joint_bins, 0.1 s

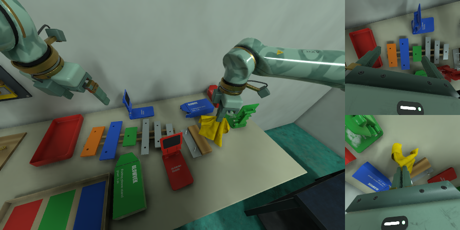R joints 120 40 -100 105 -112 105 -53, 511 -172 924, -1 0 -100, -99 10 1, 3. L joints 129 61 -89 124 129 -114 91, 492 265 1028, 37 2 -93, -14 -99 -8, 110. Torso joints 203. Base. Camera 209 1 1238, 71 1 -71, 1 -100 0

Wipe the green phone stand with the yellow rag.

125 120 129 106 126 131 152 13 128 128 128 128 128 128 128 255 128 128 128 128
